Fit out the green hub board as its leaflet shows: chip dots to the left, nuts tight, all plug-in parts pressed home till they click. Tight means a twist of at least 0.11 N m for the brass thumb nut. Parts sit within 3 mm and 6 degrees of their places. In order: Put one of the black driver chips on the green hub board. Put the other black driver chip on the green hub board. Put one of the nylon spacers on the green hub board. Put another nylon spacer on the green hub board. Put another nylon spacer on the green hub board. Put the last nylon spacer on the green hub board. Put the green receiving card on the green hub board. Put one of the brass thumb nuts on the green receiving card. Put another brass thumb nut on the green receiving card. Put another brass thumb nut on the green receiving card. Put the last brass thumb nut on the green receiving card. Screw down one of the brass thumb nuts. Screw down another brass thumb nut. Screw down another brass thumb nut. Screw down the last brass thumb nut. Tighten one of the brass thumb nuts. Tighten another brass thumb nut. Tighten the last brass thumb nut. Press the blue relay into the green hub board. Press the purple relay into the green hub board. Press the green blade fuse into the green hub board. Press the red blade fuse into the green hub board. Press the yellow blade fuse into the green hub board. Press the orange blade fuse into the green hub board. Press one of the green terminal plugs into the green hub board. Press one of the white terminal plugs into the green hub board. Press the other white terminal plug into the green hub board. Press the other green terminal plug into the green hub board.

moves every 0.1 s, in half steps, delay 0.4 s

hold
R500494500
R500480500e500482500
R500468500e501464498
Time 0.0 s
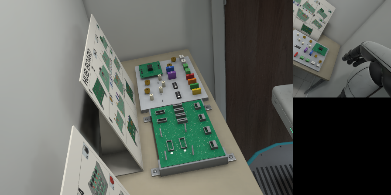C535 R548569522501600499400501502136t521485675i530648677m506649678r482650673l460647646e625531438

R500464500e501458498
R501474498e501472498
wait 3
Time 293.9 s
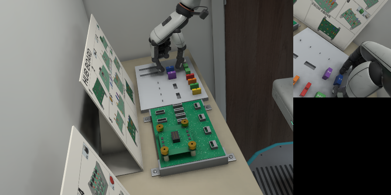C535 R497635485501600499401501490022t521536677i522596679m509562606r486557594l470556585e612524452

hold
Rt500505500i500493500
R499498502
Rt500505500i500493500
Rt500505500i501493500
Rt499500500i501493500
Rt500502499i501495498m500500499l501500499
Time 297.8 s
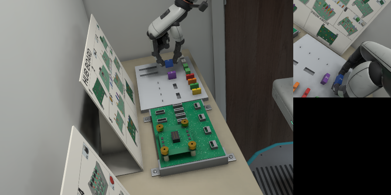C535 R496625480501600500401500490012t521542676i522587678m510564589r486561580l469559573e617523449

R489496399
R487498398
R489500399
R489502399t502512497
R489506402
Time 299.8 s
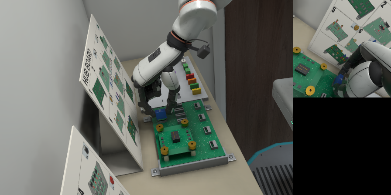C535 R487627411501600499400501492013t522542676i522587678m510564589r486561580l469559573e611524446

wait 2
R502500501500498500500
R503502502500494500500
R503504502
R502502501
R500502500
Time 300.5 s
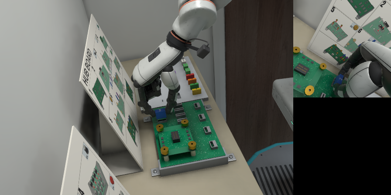C535 R487627411501600499400501492013t522542676i522587678m510564589r486561580l469559573e611524446

R502504501
hold
hold
R502506501t501516496i502485495m500500501
R502510501502502501500t502525492i504476491r500500501
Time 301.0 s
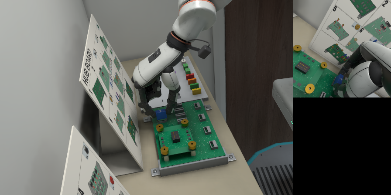C535 R487628411501600499401501489013t522542676i522586678m510564589r486561580l469559573e611524446

R502512501t503530490i505472489
R503514500500500500500r499500500
R502518501m499500500
R503520502i505472489
R503522502
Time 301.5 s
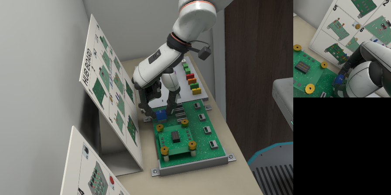C535 R487628411501600500400501490012t522542676i522586678m510564590r486561580l469559573e610524446

R502520501
hold
R503518502
R503512502
R503504502
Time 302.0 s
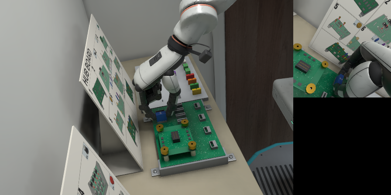C535 R487630411500600500401500490011t522542676i522585678m509564590r485561580l469559573e610524446

R503500502
R502496501
hold
R502496501
hold
hold
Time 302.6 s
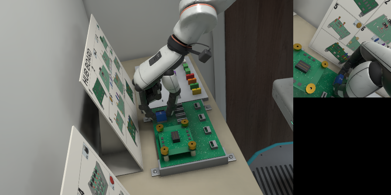C535 R487630411501600500401501490012t522542676i522586678m509564590r485561580l469559573e610524446

Rt501515496i502485495
Rt500501500i500499500
Rt500499500i500501500
Rt500498500i500501500
Rt500498500i500501500
Rt500498500i499502500
Rt500495500i499508500m500498504r500499502l501498503
Rt500497500m500499505r501495505l501496505
Rt500499500m500498510r501497509l501497508
Rm500499506r500499505l500500505
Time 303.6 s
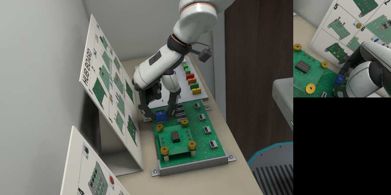C535 R487629411501600500401501490016t522539676i522588678m509564590r485561580l469559573e610524446

Rm500500504r500500503l501500503
Rm500500503r500500503l501500502
Rm500500503r500499504l501500502
Rm500500503l500500503
Rm500500503r500500503
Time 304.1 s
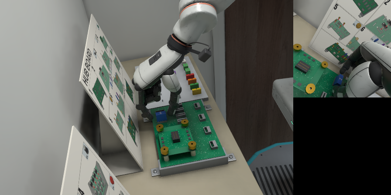C535 R487629411501600500401501490022t522536676i521597678m509561599r486558588l469556580e610524446

R503488505m500500503l500500502
R504472514m500500503
R508462535m500501503r500500501l501500501
R514464562
R520470587
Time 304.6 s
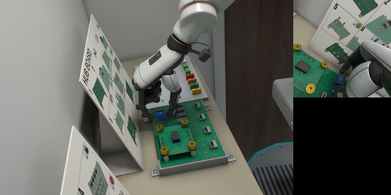C535 R487629411501600500401501490021t522536676i521597678m509561602r486557593l469556583e611524446

R521480602
R522492604
R522500607
R522506607
R522512607
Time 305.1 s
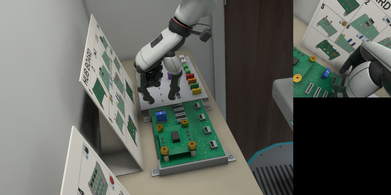C535 R490621426500600499401500490022t522537676i521597678m509562605r486557594l470556585e621523449

R523514603
R522518597
R518520586503500500500
R514520572
R511518550
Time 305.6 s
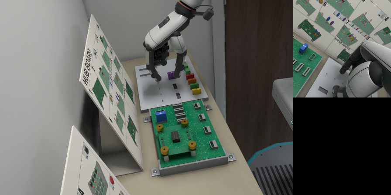C535 R496622455500600499401500490022t522537676i521597678m509562605r486557594l470556585e625523447

R508518535
R505514519
hold
hold
hold
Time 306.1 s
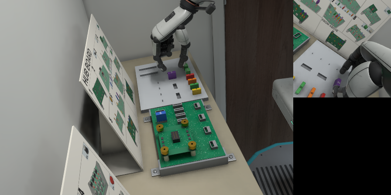C535 R501627474500600499401500489022t522537676i521597678m509562605r486557594l470556585e621523448

hold
hold
R501500498
hold
hold
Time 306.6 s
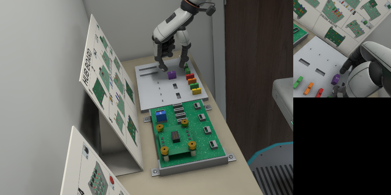C535 R501628475501600500401500490022t522537676i521597678m509562605r486557594l470556585e621523448

hold
R493514499
R486530499
R488534498
R494526501
R499512502
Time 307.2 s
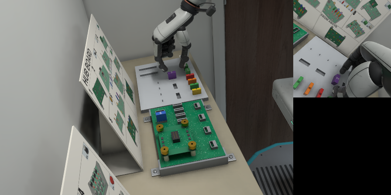C535 R500629475500600500401500490022t522537676i521597678m509562605r486557594l470556585e620523448

hold
hold
Rt500502500i500496500
Rt499504500i500494500
Ri500494500
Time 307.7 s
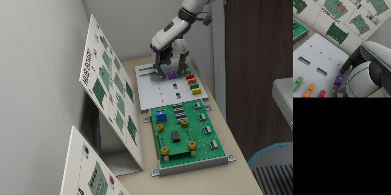C535 R498635475501600499401501490022t522537676i521597678m509562605r486557594l470556585e616523450

Rt500504500i501493499
Rt500504500i500493499
Ri500494500
Rt500501500i500498500
Rt501506498i501494498m500500497r500501497l500500498
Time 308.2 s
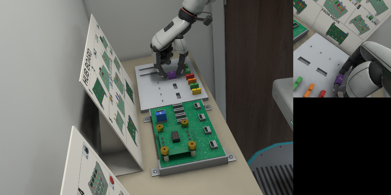C535 R498635475501600500401501490014t521540676i522591678m509562606r486557594l470556585e616523450

Rt501511497i502490496m500499495r500500496l501500496
Rt501512497i502489497r500500496
Rt501513497i502488497m500500495r500500496l501501496
Rm500500495r500500496l501501496
Rr500500496
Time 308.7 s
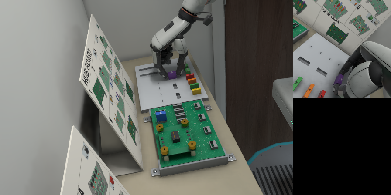C535 R498635475501600500401501490012t521542676i522587678m509562603r486557591l470556583e616523450

R500496500m500500496r500501496l500501497
R500490500m500500496r499501496l500501497
R500482500
R501478498m500500496r499501496l500501497
R501474498
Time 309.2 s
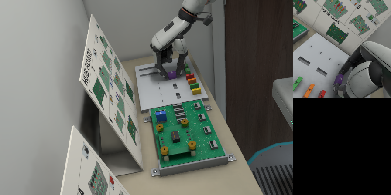C535 R498635475501600500401501490011t521542676i522587678m510562596r486557586l470557577e616523450

R502474501m500501497r500502498l500501498
R502482501
Rm499502498r500502499l500501499
hold
hold
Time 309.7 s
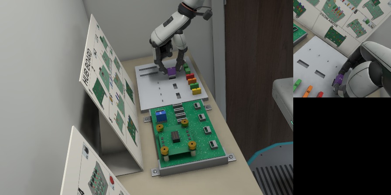C535 R498629475500600500401500490011t521542676i522587678m510562591r486558581l469559573e619523449

R497490482
R491480460
R487478433
R482484417
R479488404500500500500
R479492398
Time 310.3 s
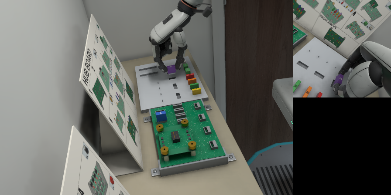C535 R498627472501600500401500490012t521542676i522587678m509564589r486560580l469560572e620523448

R479494398
R479498398497500500500
R481500408
R482504414
R485506429
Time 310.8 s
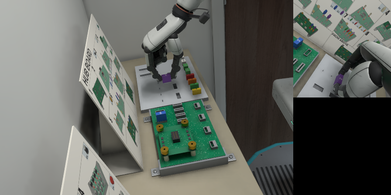C535 R492624448501600501401501490012t521542676i522587678m509564589r486560580l469560572e620523448

R490508446
R494508462
R498510478
R499506489
R501502498
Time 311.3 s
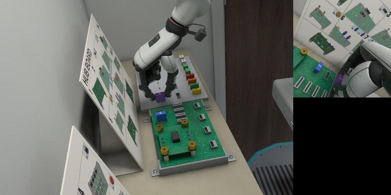C535 R486625426501600501401501490012t521542676i522587678m509564589r486560580l469560572e613523448

hold
hold
hold
hold
hold
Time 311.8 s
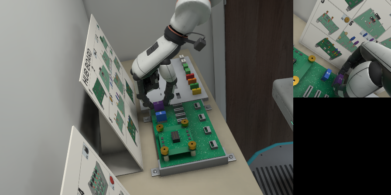C535 R486627421501600500401501490012t521542676i522587678m509564589r486560580l469560572e612523447

hold
R500498503t502512497r499501499
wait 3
R504500501
R504502501
R503502500
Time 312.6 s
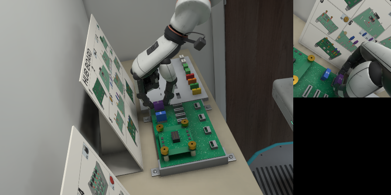C535 R486627421501600500401501490012t522542676i522587678m509564589r485561579l469560572e612523447

R502502501
R502504501
R502506501
hold
hold
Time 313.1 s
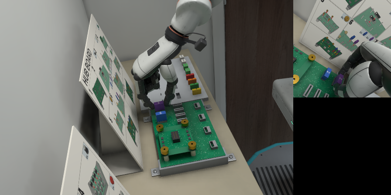C535 R486628421501600500401501490012t522542676i522587678m509564589r485561579l469560572e612523447

R502506501t502515496i502485495
R502510501t503524493i503477492m500500501r500500501l501499501
R502514501t503529491i504472490
R502516501t504530490i505472489l501500500
R502520501m500500499r500501499
R503520502
